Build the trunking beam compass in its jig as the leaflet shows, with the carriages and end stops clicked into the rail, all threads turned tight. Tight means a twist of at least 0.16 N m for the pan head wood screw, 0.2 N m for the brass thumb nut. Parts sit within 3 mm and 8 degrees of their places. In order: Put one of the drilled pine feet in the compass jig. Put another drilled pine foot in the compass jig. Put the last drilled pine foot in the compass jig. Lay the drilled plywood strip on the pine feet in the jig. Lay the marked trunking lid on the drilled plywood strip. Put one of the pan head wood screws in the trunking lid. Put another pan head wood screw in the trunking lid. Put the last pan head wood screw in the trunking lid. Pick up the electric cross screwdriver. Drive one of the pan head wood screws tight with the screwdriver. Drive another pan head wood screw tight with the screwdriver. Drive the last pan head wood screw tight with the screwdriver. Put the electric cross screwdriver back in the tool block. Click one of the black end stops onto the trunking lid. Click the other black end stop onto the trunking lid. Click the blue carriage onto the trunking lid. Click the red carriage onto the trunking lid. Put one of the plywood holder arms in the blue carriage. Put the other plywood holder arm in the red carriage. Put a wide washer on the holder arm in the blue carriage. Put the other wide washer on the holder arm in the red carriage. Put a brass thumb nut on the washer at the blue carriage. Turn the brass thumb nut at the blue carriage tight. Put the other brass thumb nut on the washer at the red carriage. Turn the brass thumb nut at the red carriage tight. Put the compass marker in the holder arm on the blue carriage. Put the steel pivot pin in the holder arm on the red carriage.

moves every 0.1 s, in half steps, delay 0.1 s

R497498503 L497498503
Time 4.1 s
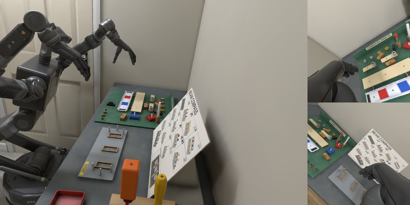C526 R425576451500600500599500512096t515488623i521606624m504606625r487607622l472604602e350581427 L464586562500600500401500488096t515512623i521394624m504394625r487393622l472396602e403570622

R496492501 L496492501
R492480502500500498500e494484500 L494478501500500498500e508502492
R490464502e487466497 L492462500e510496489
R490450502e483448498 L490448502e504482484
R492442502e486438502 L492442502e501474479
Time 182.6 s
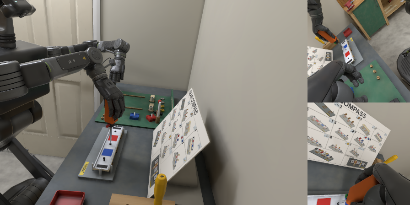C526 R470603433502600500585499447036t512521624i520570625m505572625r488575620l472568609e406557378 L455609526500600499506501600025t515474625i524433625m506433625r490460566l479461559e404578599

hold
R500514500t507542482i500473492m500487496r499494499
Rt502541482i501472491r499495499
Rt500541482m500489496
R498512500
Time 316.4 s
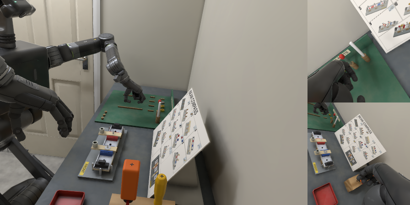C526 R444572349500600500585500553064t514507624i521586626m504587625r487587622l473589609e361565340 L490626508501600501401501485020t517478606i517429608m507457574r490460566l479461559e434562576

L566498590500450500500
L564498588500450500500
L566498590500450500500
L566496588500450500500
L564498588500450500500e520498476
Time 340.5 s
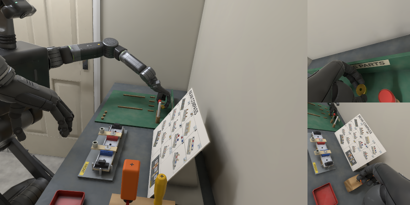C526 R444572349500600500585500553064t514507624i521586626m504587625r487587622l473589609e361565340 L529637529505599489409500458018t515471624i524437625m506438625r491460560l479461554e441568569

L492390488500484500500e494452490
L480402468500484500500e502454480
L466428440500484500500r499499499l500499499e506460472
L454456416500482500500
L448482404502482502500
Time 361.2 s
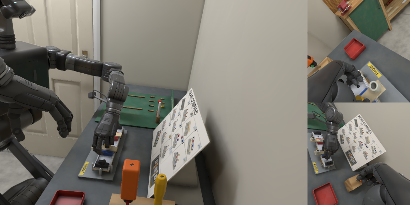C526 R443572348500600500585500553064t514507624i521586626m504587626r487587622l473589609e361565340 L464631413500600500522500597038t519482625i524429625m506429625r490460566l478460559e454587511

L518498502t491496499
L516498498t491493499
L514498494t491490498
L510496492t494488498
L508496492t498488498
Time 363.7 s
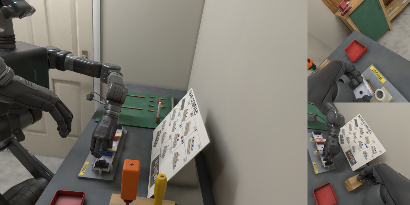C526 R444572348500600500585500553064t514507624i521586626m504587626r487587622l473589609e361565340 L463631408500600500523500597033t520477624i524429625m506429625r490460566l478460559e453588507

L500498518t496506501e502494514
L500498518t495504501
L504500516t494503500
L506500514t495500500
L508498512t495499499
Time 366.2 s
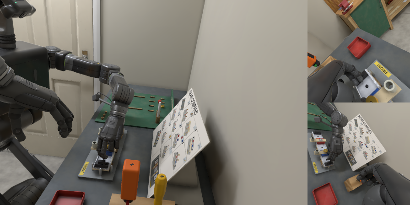C526 R444572348500600500585500553064t514507624i521586626m504587625r487587622l473589609e361565340 L469631408500600500523500597033t512477624i524429625m506429625r490460566l478460559e453587504

L482500502t507500500
L482500504
L484500508t508503501
L484500510t507505501
L488502514t506507502
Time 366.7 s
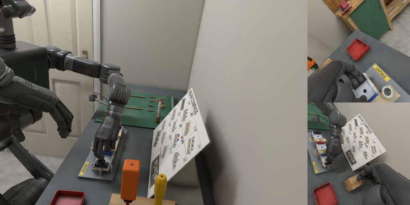C526 R444572348500600500585500553064t514507624i521586626m504587626r487587622l473589609e360565340 L465631407500600500523500597029t515472623i524429625m506429625r490460566l478460559e453587505

L490502514t504508501
L492500512t500507501e504492508
L494500514t498507501e504494510
L498498516t496505501
L498498516t495505500
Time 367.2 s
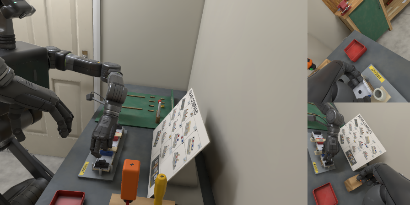C526 R444572348500600500585500553064t514507624i521586626m504587626r487587622l473589609e361565340 L463632409500600500523500597034t521478625i524429625m506429625r490460566l478460559e454587508

L500498516t494505500
L502498516t494504500
L506498516t494503500
L508498512t494502500
L512498510t494501500
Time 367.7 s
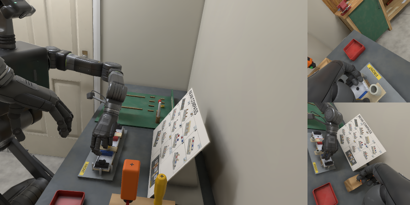C526 R444572348500600500585500553064t514507624i521586626m504587626r487587622l473589609e361565340 L463632413500600500523500597036t518480625i524429625m506429625r490460566l478460559e454587511

L514498508t493501500
L516498506t493501500
L518498504t491500499
L518500502
L518498498t489497499
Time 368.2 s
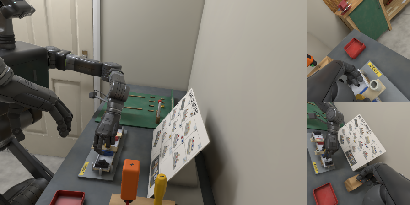C526 R443572348500600500585500553064t514507624i521586626m504587626r487587622l473589609e361565340 L465632414500600501523499597038t519482625i524429625m506429625r490460566l478460559e454587511

L516496494t490493499
L512496492t493491499
L508496494t498489499
L506496496t502491499
L504496494t503490499
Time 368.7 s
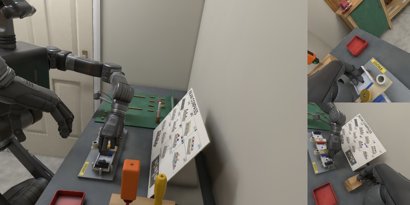C526 R444572348500600500585500553064t514507624i521586626m504587626r487587622l473589609e361565340 L469632413500600501523499597038t508482624i524429625m506429625r490460566l478460559e454588509

L504498490t505494499
L502498490t506496500
L496498492t506498500
L492496494t505500500
L490498492
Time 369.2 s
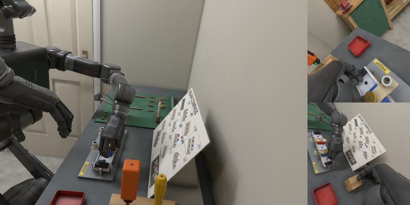C526 R444572348500600500585500553064t514507624i521586626m504587626r487587622l473589609e361565340 L470632410500600500523500597029t512473623i524429625m506429625r490460566l478460559e453588506

L490498492t505501501
L488498492t505501501
L486498496t506500501
L484500498
L484500502t507500500
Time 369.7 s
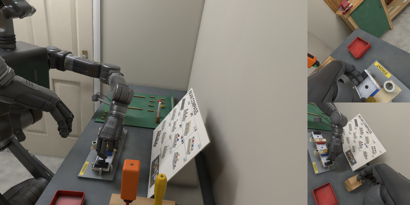C526 R444572348500600500585500553064t514507624i521586626m504587626r487587622l473589609e361565340 L468631408500600500523500597033t512477624i524429625m506429625r490460566l478460559e453587504

L482502502t508501500
L484500506t508503500
L486500510t507505501
L490502514t506507501
L490502514t504509502
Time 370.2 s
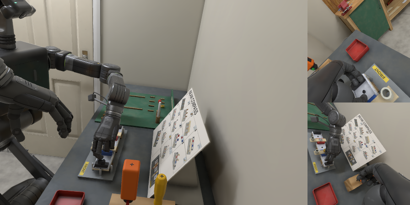C526 R444572348500600500585500553064t514507624i521586626m504587626r487587622l473589609e361565340 L465631407500600500523500597028t517472623i524429625m506429625r490460566l478460559e453587505

L490502514t504510502e502494510
L492500516t500509501
L496498516t498507501
L498500516t496505500
L500500516t495504500
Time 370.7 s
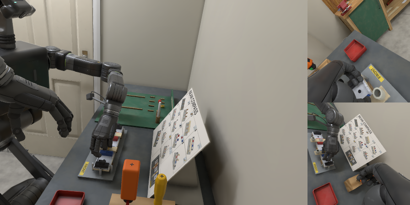C526 R444572348500600500585500553064t514507624i521586626m504587626r487587622l473589609e361565340 L462631410500600500523500597035t521479625i524429625m506429625r490460566l478460559e453587508

L500498516t494502500
L502498514t494501500
L506498512t494501500
L510498510t494500500
L512498510
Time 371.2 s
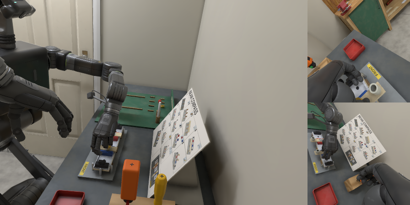C526 R444572348500600500585500553064t514507624i521586626m504587626r487587622l473589609e361565340 L463632413500600500523500597036t518480625i524429625m506429625r490460566l478460559e454587511

L514498512t493501500
L516500512
L518500512t491504499
L520500514t489505499
L498498500500500500500t487507500
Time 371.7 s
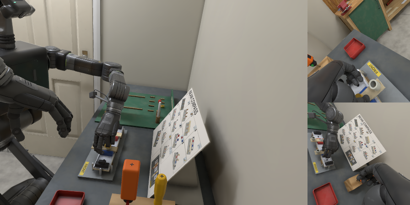C526 R443572348500600500585500553064t514507624i521586626m504587626r487587622l473589609e361565340 L464631414499600500523500597030t520474624i524429625m506429625r490460566l478460559e454587512

L492498494
hold
Lt498494499
L496496498t500493499
Lt501491499
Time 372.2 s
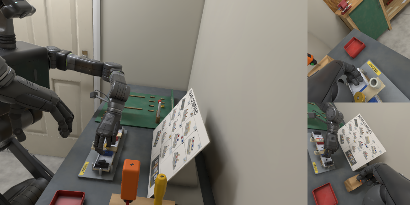C526 R444572348500600500585500553064t514507624i521586626m504587626r487587622l473589609e361565340 L465632414499600501522499597042t509486625i524429625m506429625r490460566l478460559e454587512

L498496500498502498500t502489499
L494496506t503488499
L490496510496502498500t503487499
L490494508t504488499
L494488504
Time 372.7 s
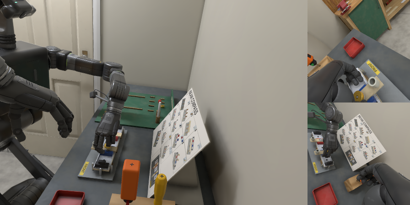C526 R444572348500600500585500553064t514507624i521586626m504587626r487587622l473589609e361565340 L464632415500600500523500597036t512480624i524429625m506429625r490460566l478460559e454588514

L496480500500500500500t502493499
L498474500t501496499
L498480500t500498499
L500490502t500501500
Lt499505501
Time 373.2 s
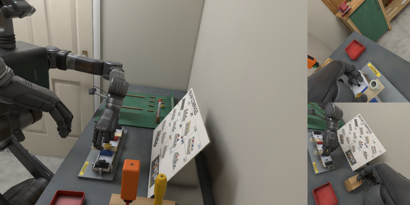C526 R444572348500600500585500553064t514507624i521586626m504587626r487587622l473589609e361565340 L463628415501600499523500597027t516471623i524429625m506429625r490460566l478460559e454586514

Lt499506501
hold
hold
L498498504
hold
hold
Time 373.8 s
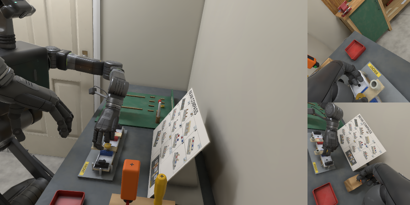C526 R444572348500600500585500553064t514507624i521586626m504587626r487587622l473589609e361565340 L463628416500600500523500597033t515477624i524429625m506429625r490460566l478460559e454586514

hold
L502492504500468500500i500499500
L506486506500434500500t501496499i500501500m500502499
L508486506500416500500t500499500m500501500
L508492506500410500500t500497500m500502500
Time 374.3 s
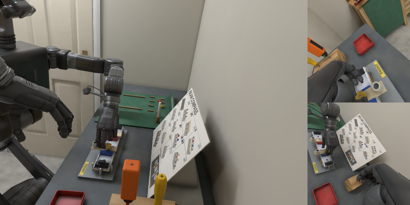C526 R444572348500600500585500553064t514507624i521586626m504587626r487587622l473589609e361565340 L464626416501600500494500600031t515476624i524429625m506430625r490460566l478460559e455583517

L508496504500406500500t501493499i500503500m500503499r500500498l501500498
L510496504500402500500t500501500i500500501m500499500r500500499l501500500
L510498504500398500500m500499500r500500501
L510504504500396498500i500499500m500498501
L506508502500394498500
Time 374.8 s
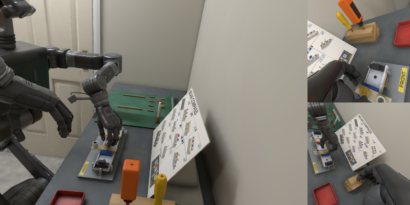C526 R444572348500600500585500553064t514507624i521586626m504587626r487587622l473589609e361565340 L467626417500600500422500562030t515475624i524430626m506430625r490460566l479460559e455576514

L502512502500392500500
L498514502500410500500e478506418
L496520504502436500500
L498516504502462500500
hold
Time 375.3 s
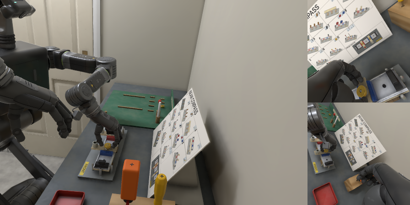C526 R444572348500600500585500553064t514507624i521586626m504587626r487587622l473589609e361565340 L468631417500600500401500490031t515476624i524430625m506429625r490460566l479460559e450578494

hold
L498498504
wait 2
Lm500501500
Lt500496501i500505500m500505500
L500498504m500505500
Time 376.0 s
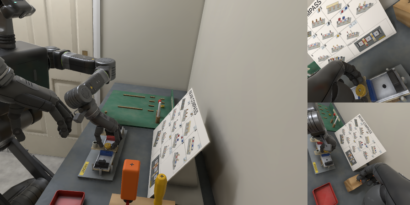C526 R444572348500600500585500553064t514507624i521586626m504587626r487587622l473589609e361565340 L468631417500600500401500489031t515476624i524430625m506430625r490460566l479460559e450578493

L502498504t500496500i500505500m500505500
Lt500495500i500505500m500505500
L502498502t500499500i500505500m500505500
L502498504i500505500m500505500
L502498502500506500500i500505500m500500499
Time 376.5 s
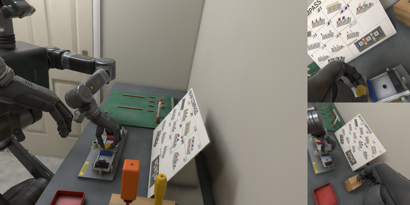C526 R444572348500600500585500553064t514507624i521586626m504587626r487587622l473589609e361565340 L468631417500600501401500489021t515473625i524438625m506437626r490460566l479460559e450578494

L500498502500520500500i500503500
L500498502498530500500t501483496i499505498m500507497r500500499l500500499
L500498504498532500500t503471490i498510495m499513495r500500497l500500497
L500498504500532500500t503464486i497514494m499516494
L500498502500534500500t502464485i497514494m499516493r500500497
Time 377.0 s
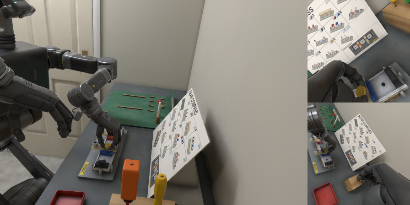C526 R444572348500600500585500553064t514507624i521586626m504587626r487587622l473589609e361565340 L468631417500600500400500506017t516473625i524441625m506439625r490460565l479460558e451578498

L502498502500534500500r500500497l501500498e506494524
L502498502500532500500t500466485l501499498
L500498502498532500500t499466485r500500497l500499498
L500498502498534500500
L502498502500534500500t497466486r500500497l500500498
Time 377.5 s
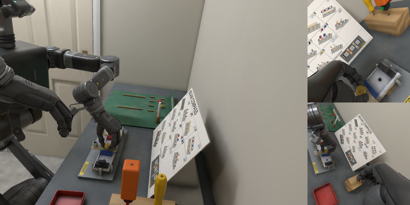C526 R444572348500600500585500553064t514507624i521586626m504587626r487587622l473589609e361565340 L468631417500600500406500534015t519471624i523441625m506440625r491460561l479460554e453578505

L502498502500532500500
L500498502498532500500t496466486r499499498l500499498
L500498502498534500500
L502498502500534500500e504498520
L502498500500532500500t495466486r500499499l500500499
